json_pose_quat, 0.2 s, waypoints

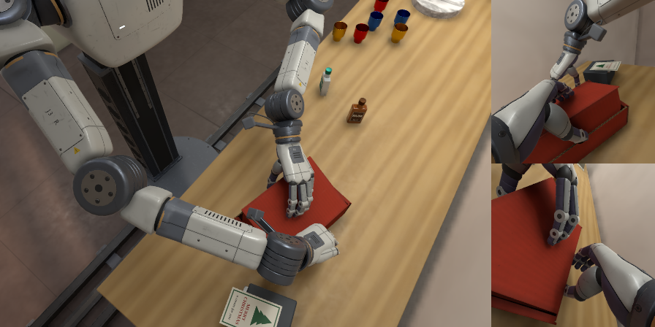R 681 -79 68, 6 1 -100, 23 97 2, 45, tips 15 17 125, 21 77 125, 4 76 125, -12 76 121, -28 76 110. L 562 -32 105, 11 -44 -89, -89 35 -28, 84, tips 15 2 124, 21 -96 125, 4 -97 126, -13 -97 122, -27 -95 107. Base. Camera 705 -334 823, -33 39 -86, 76 65 0
{"right": {"position": [0.681, -0.079, 0.068], "rotation": [0.027, 0.118, 0.993, 0.009], "gripper": 0.045, "thumb": [0.015, 0.017, 0.125], "index": [0.021, 0.077, 0.125], "middle": [0.004, 0.076, 0.125], "ring": [-0.012, 0.076, 0.121], "little": [-0.028, 0.076, 0.110]}, "left": {"position": [0.562, -0.032, 0.105], "rotation": [0.073, 0.526, -0.819, 0.220], "gripper": 0.084, "thumb": [0.015, 0.002, 0.124], "index": [0.021, -0.096, 0.125], "middle": [0.004, -0.097, 0.126], "ring": [-0.013, -0.097, 0.122], "little": [-0.027, -0.095, 0.107]}, "base": [0.000, 0.000, 0.000]}

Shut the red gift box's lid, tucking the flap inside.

{"right": {"position": [0.680, -0.080, 0.067], "rotation": [0.026, 0.117, 0.993, 0.008], "gripper": 0.036, "thumb": [0.015, 0.022, 0.125], "index": [0.021, 0.072, 0.125], "middle": [0.004, 0.072, 0.125], "ring": [-0.012, 0.072, 0.121], "little": [-0.028, 0.074, 0.110]}, "left": {"position": [0.557, -0.030, 0.107], "rotation": [0.109, 0.538, -0.817, 0.177], "gripper": 0.087, "thumb": [0.014, 0.005, 0.124], "index": [0.021, -0.097, 0.125], "middle": [0.004, -0.099, 0.126], "ring": [-0.013, -0.098, 0.122], "little": [-0.028, -0.098, 0.106]}}
